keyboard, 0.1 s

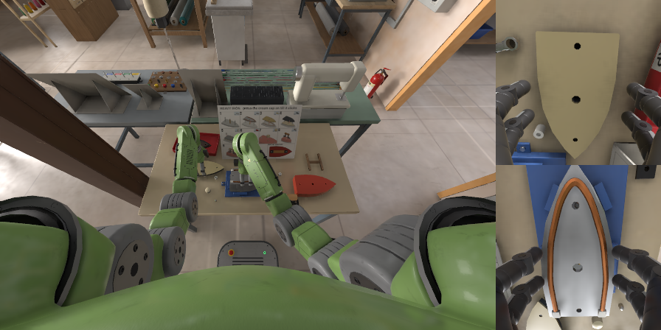R -6 725 356, 0 100 0, 1 0 -100, 74, tips 19 -46 147, 18 44 147, -18 47 147, -18 -49 147. L -245 783 446, 0 100 0, -2 0 100, 104, tips 19 60 147, 18 -60 147, -18 -60 147, -18 60 147. Base. Head 0 60. Camera 826, 0 87 50, 100 0 0

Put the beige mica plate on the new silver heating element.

R> f1 s1 x15 L> f6 s2
